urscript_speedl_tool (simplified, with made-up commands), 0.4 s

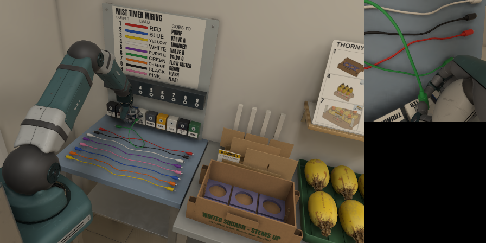R -157 699 1134, 65 62 45, -73 66 15, 3, tips 18 34 106, 19 58 108, 6 45 62. Camera 779, 4 52 85, 100 -9 0

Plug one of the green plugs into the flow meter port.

speedl(in_tool([-0.024, -0.001, 0.012, 0.04, -0.06, 0.10]), a=5)
rq_move(255)
set_thumb([0.000, 0.000, 0.000])
set_index([0.000, 0.000, 0.000])
set_middle([0.000, 0.000, 0.003])
